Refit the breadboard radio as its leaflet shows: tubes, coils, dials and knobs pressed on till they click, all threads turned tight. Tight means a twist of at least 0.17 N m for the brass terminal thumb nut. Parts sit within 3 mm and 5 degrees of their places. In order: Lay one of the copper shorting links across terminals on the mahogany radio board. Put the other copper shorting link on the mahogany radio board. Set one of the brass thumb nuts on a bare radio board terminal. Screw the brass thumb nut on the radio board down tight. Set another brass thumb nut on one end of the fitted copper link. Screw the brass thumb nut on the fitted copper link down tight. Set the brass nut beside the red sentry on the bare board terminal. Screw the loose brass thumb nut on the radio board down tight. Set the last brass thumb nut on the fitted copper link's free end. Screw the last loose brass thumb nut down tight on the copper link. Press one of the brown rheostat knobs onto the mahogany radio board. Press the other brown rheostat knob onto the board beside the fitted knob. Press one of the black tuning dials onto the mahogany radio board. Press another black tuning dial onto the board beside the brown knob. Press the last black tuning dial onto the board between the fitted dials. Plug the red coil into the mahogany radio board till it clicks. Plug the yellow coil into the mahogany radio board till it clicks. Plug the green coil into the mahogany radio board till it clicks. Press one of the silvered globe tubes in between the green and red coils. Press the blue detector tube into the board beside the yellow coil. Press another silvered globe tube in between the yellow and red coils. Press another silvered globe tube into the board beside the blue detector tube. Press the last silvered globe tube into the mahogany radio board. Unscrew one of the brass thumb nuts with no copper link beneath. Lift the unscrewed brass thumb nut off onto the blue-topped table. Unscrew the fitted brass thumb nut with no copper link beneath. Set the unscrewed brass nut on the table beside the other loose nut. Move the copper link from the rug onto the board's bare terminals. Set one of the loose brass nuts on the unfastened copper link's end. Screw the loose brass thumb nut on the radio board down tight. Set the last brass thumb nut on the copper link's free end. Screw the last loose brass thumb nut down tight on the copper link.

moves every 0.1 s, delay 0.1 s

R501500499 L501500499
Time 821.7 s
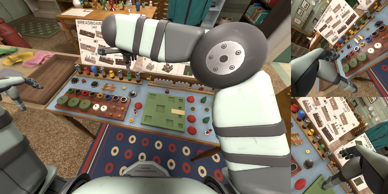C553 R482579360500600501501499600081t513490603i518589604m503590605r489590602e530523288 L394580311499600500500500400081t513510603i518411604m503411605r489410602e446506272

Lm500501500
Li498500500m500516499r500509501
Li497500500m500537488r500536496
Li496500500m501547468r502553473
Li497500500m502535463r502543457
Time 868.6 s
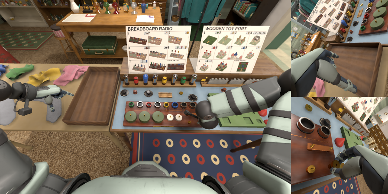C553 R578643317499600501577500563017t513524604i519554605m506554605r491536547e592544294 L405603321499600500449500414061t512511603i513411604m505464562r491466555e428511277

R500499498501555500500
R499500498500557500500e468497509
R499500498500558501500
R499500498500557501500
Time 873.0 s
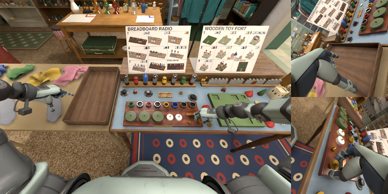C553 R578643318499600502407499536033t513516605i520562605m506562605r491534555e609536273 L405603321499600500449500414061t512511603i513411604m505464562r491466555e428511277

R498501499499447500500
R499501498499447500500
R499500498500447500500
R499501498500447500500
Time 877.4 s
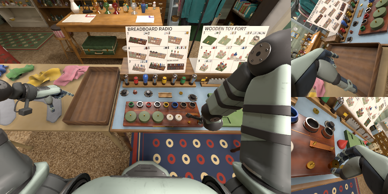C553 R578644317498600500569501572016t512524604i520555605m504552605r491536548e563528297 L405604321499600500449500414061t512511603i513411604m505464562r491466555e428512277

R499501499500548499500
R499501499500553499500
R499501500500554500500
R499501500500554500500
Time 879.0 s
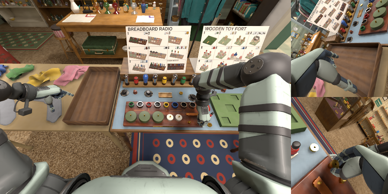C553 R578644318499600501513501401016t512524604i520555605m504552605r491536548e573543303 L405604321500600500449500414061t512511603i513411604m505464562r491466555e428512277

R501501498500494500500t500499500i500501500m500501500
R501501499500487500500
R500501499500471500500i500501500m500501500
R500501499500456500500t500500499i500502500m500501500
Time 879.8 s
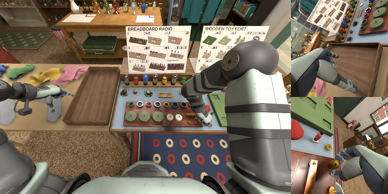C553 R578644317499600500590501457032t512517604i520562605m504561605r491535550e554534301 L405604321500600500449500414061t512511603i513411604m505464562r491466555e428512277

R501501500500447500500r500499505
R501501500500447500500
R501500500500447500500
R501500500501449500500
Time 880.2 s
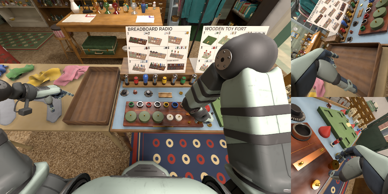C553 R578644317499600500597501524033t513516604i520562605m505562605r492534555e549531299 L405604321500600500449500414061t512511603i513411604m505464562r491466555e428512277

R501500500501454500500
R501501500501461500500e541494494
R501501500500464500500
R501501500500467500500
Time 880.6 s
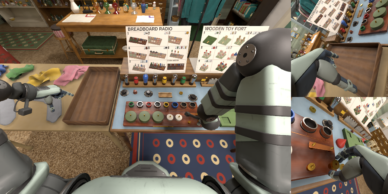C553 R578643317499600501564500577033t513516604i520562605m505562605r491534555e558528297 L405603321500600500449500414061t512511603i513411604m505464562r491466555e428511277

R501501499500470500500
R500501499500471500500e564500471
R500501500500469500500e550502473
R500500501500467500500e532503480
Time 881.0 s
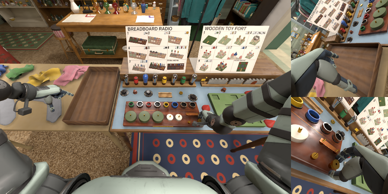C553 R578643317499600501525500597033t513516604i520562605m505562605r491534555e584527288 L405603321500600500449500414061t512511603i513411604m505464562r491466555e428511277

R500500501501464500500e521503487
R499500501501461500500
R499501500500454500500
R500501500500448500500
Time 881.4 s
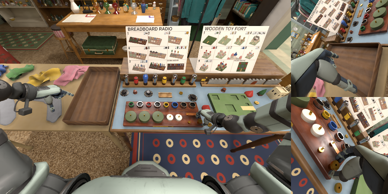C553 R578643318499600501472499596033t513516604i520562605m505562605r491534555e596529282 L405603321500600500449500414061t512511603i513411604m505464562r491466555e428512277

R500500500500446500500
R500501499500447500500
R499501499500447500500
R499501499500447500500
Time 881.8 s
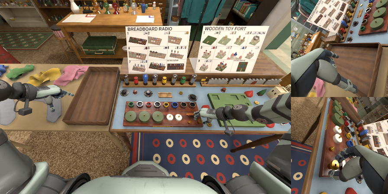C553 R578643318499600502413499549033t513516604i520562605m505562605r491534555e598533283 L405603321499600500449500414061t512511603i513411604m505464562r491466555e428512277

R499501499500447500500
R499501498499447500500
R499501498499447500500
R499501498500448500500
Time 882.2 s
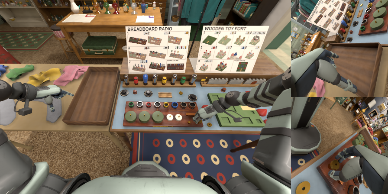C553 R577644318499600502404499473033t513516604i520562605m505562605r491534555e589538293 L405603321499600500449500414061t512511603i513411604m505464562r491466555e428512277

R499501498500448500500
R499501498500448499500
R499501499500447499500
R499500499499455500500
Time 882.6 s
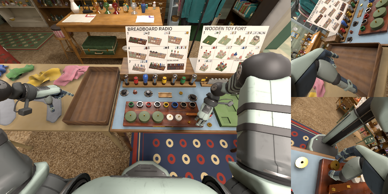C553 R577644318499600501450501414033t513516604i520562605m505562605r491534555e571543303 L405603321499600500449500414061t512511603i513411604m505464562r491466555e428511277

R499500499499475500500
R500501498500493500500
hold
hold
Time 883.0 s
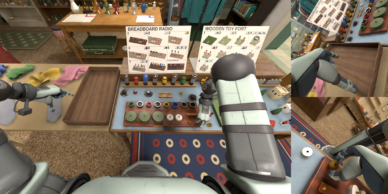C553 R577644317498600501480500402033t513516604i520562605m505562605r491534555e556546307 L405603321499600500449500414061t512511603i513411604m505464562r491466555e428511277

hold
R500500500500501500500t500501500i500499500m500499500
R501501499500502500500t500505500i500495500m500496500
R501501499t500508500i500492500m500492500
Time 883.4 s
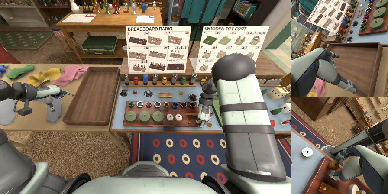C553 R578644317498600500479500402032t513517604i520562605m505562605r491534555e556546307 L405603321500600500449500414061t512511603i513411604m505464562r491466555e428511277

Rt500510500i500494500m500490500
Rt500504500i500494500m500495500
Rt500500499i500499500m500498500
Rt500507498i499496499m500498499
R500501499500504500500t501515496i499493498m500495498r500500498
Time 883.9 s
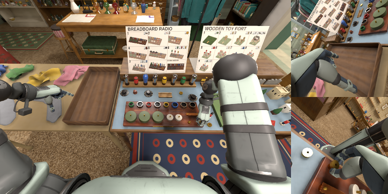C553 R578644317498600500478500403021t513521605i520555606m505554606r491534555e557546307 L405603321500600500449500414061t512511603i513411604m505464562r491466555e428511277

R500501499500522500500t502519494i499491497m499493496
R501501499501542500500r500500497
R501500499501552500500t503519494i498490497m500493497
R501500499500555501500m500494498r500500498
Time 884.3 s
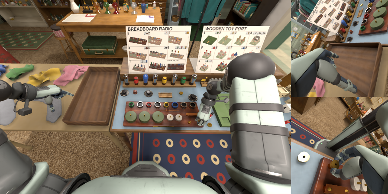C553 R578644318499600501450500414017t511524604i521554605m505552604r491534553e568544304 L405604321500600500449500414061t512511603i513411604m505464562r491466555e428511277

R501500499500555501500r500500498
R501500499500555500500m500493498r500500498
R501500499500555500500
R500500498500554500500t505518494r500501498
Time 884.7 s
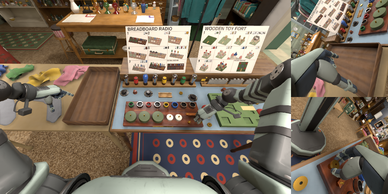C553 R577644318499600501403499475016t511524604i520554605m505552605r492534550e588539295 L405603321499600500449500414061t512511603i513411604m505464562r491466555e428511277

R500500498500554500500e524485471
R500500498500554500500
R500500498500555500500
R500501497500555500500t505518494i498489496r500501499
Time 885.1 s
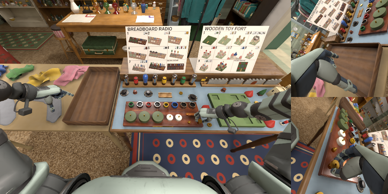C553 R577644318499600501414499551017t511524604i520554605m505552605r491535548e598533283 L405603321499600500449500414061t512511603i513411604m505464562r491466555e428512277

R500501497500555500500
R500500497500553500500
R499500497500546500500e481492510
R499501497500538500500e481494511
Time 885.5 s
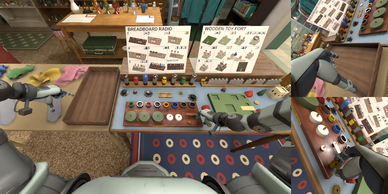C553 R578644318499600501475499597016t511524604i520554605m505552605r491536547e597530281 L405603321499600500449500414061t512511603i513411604m505464562r491466555e428512277

R499501497500534500500e473494516
R499501497500532499500e455493525
R499501497500530499500
R499501498500529500500
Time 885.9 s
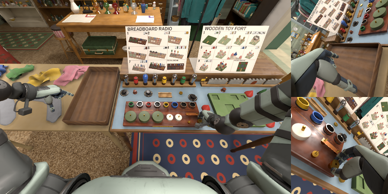C553 R578644318498600501526500597016t512525604i520555605m505552605r491536547e585527288 L404603321499600500449500414061t512511603i513411604m505464562r491466555e428511277

R499501498500530500500
R499500498500534499500
R499500498500539499500t505517495i498488496r500501499
R499501499500543499500
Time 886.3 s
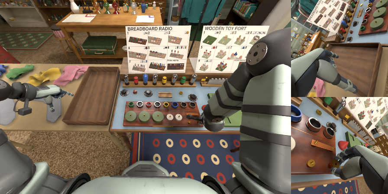C553 R578644317498600500565501576016t512525604i520555605m505552605r491536547e558528297 L405603321499600500449500414061t512511603i513411604m505464562r491466555e428511277

R499501499500548500500
R499501499500552500500
R499501500500555500500
R499500500500555500500
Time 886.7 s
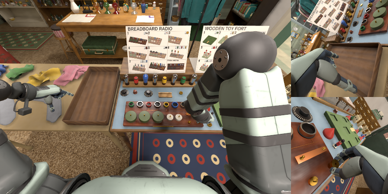C553 R578644317498600500598502518016t514524604i520555605m505552605r491537547e547530299 L405603321499600500449500414061t512511603i513411604m505464562r491466555e428511277

R499500500500555500500
R500501500500555500500
R500501500500555500500
R500500500500554500500
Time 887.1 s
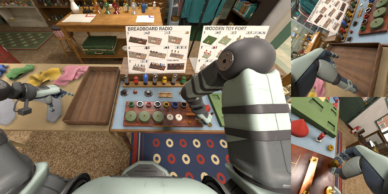C553 R578644317499600501576502435017t514524604i520555605m505552605r491537547e557536302 L405603321500600500449500414061t512511603i513411604m505464562r491466555e428511277

R501500500500555500500
R501501500499547500500t502518494
R502500499499526500500
R501500499
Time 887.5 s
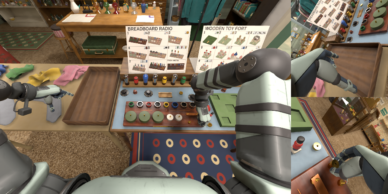C553 R577644317499600501520501402016t513524604i520554605m505551605r491537547e570541303 L405603321500600500449500414061t512511603i513411604m505464562r491466555e428511277

hold
hold
hold
hold
R502500498
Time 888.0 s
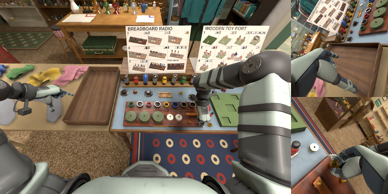C553 R578644317499600500513500401016t513524604i520554605m505551605r491537547e572542303 L405603321500600500449500414061t512511603i513411604m505464562r491466555e428511277

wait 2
Rt503516495i498491497m500495498
R502501498500498500500t501507498i499496499m500498499
R502501498500494500500t500499500i501500500m500501500
R501500498500487500500i500501500
R501500499501471500500m500501500
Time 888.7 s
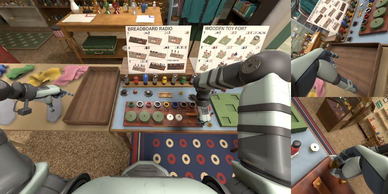C553 R578644317499600500517500401019t512522604i520554605m505552605r491537547e571542303 L405603321500600500449500414061t512511603i513411604m505464562r491466555e428511277

R501501499501456500500t500501500i500502500m500501500
R500501498500448500500t500499500i500503500m500502500
R500500498500447500500t500495500i500506500m500508500r500499502
R501500499500447500500t500495499m500509500r500498505
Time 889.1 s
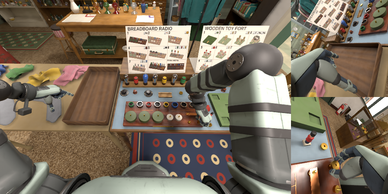C553 R578644317499600501567501426022t513520605i520556605m505554605r491537547e558537302 L405603321499600500449500414061t512511603i513411604m505464562r491466555e428511277

R501501499500447500500t500497500i500504500m500506500r500498505
R501501499500447499500r500498505
R501501499501447500500r500499504
R501501500501447500500r500500503
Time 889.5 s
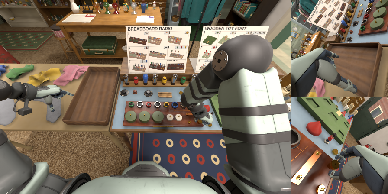C553 R578644317499600500600501505033t512516605i520562605m505562605r492534553e546531298 L405603321500600500449500414061t512511603i513411604m505464562r491466555e428511277

R501500500501448500500
R501500500500454500500r500500501
R501501500500460500500
R501501500500464501500
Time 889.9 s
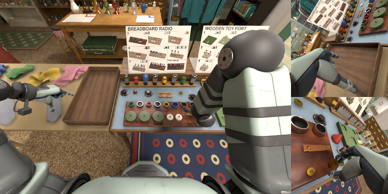C553 R578644317499600500577501563033t512516605i520562605m505562605r492534555e551529298 L405603321500600500449500414061t512511603i513411604m505464562r491466555e428511277

R501501500501467501500
R501500500501470500500
R501501500500471500500e564499474
R500501500500470500500e550502476
